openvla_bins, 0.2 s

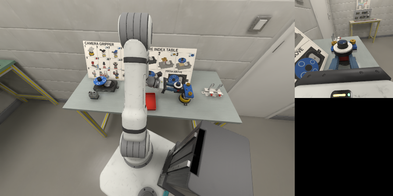R 191 -69 713, 96 22 15, -9 79 -61, 29. Base. Head -62 52. Camera 632, 0 -62 -79

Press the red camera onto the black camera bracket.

128 124 124 128 128 128 0 128 128 128 128 128
